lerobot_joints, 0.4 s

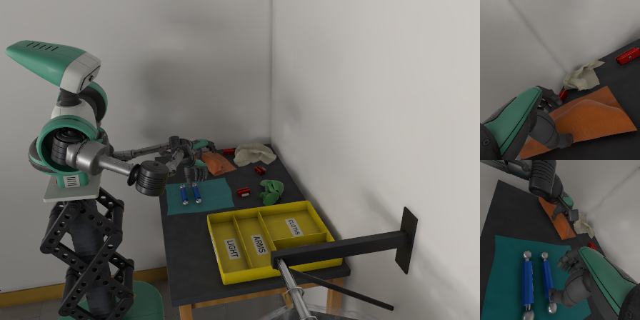R joints 75 29 -96 101 56 -45 28, 434 62 80, -1 0 -100, 57 82 0, 45, tips 15 17 124, 21 77 125, 4 77 125, -12 77 121, -27 80 109. L joints 2 13 -4 103 -33 -55 52, 532 339 48, 37 25 -90, -74 -50 -44, 63, tips 15 -8 125, 21 -86 126, 4 -86 125, -12 -87 122, -27 -89 109. Torso joints 344. Base. Camera 329 -1633 1069, 16 87 -47, 98 -19 -3
{"right_j1.pos": 74.7, "right_j2.pos": 28.8, "right_j3.pos": -95.6, "right_j4.pos": 101.4, "right_j5.pos": 55.7, "right_j6.pos": -45.4, "right_j7.pos": 28.1, "right_grip.pos": 47, "right_thumb_x.pos": 15.1, "right_thumb_y.pos": 17.2, "right_thumb_z.pos": 124.3, "right_index_x.pos": 20.6, "right_index_y.pos": 77.1, "right_index_z.pos": 125.0, "right_middle_x.pos": 3.8, "right_middle_y.pos": 76.7, "right_middle_z.pos": 124.8, "right_ring_x.pos": -12.4, "right_ring_y.pos": 77.2, "right_ring_z.pos": 121.4, "right_little_x.pos": -27.3, "right_little_y.pos": 79.5, "right_little_z.pos": 109.0, "left_j1.pos": 1.8, "left_j2.pos": 13.1, "left_j3.pos": -4.5, "left_j4.pos": 102.7, "left_j5.pos": -32.9, "left_j6.pos": -54.9, "left_j7.pos": 52.2, "left_grip.pos": 66, "left_thumb_x.pos": 14.8, "left_thumb_y.pos": -8.1, "left_thumb_z.pos": 124.7, "left_index_x.pos": 20.7, "left_index_y.pos": -86.3, "left_index_z.pos": 125.7, "left_middle_x.pos": 4.2, "left_middle_y.pos": -86.2, "left_middle_z.pos": 125.5, "left_ring_x.pos": -12.5, "left_ring_y.pos": -86.6, "left_ring_z.pos": 121.6, "left_little_x.pos": -27.2, "left_little_y.pos": -89.0, "left_little_z.pos": 109.3, "t1.pos": 344.5, "forward.pos": 0.0, "left.pos": 0.0, "turn_left.pos": 0.0}

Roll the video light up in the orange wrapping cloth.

{"right_j1.pos": 74.7, "right_j2.pos": 28.8, "right_j3.pos": -95.6, "right_j4.pos": 101.4, "right_j5.pos": 55.7, "right_j6.pos": -45.4, "right_j7.pos": 28.0, "right_grip.pos": 47, "right_thumb_x.pos": 15.2, "right_thumb_y.pos": 17.0, "right_thumb_z.pos": 124.3, "right_index_x.pos": 20.6, "right_index_y.pos": 77.2, "right_index_z.pos": 125.0, "right_middle_x.pos": 3.8, "right_middle_y.pos": 76.8, "right_middle_z.pos": 124.8, "right_ring_x.pos": -12.4, "right_ring_y.pos": 77.3, "right_ring_z.pos": 121.3, "right_little_x.pos": -27.3, "right_little_y.pos": 79.7, "right_little_z.pos": 109.0, "left_j1.pos": 1.6, "left_j2.pos": 12.7, "left_j3.pos": -4.3, "left_j4.pos": 100.4, "left_j5.pos": -34.1, "left_j6.pos": -52.8, "left_j7.pos": 53.6, "left_grip.pos": 66, "left_thumb_x.pos": 15.0, "left_thumb_y.pos": -7.7, "left_thumb_z.pos": 124.7, "left_index_x.pos": 20.7, "left_index_y.pos": -86.3, "left_index_z.pos": 125.7, "left_middle_x.pos": 4.3, "left_middle_y.pos": -86.0, "left_middle_z.pos": 125.5, "left_ring_x.pos": -12.5, "left_ring_y.pos": -86.5, "left_ring_z.pos": 121.6, "left_little_x.pos": -27.2, "left_little_y.pos": -89.0, "left_little_z.pos": 109.4, "t1.pos": 344.5, "forward.pos": 0.1, "left.pos": 0.0, "turn_left.pos": 0.0}
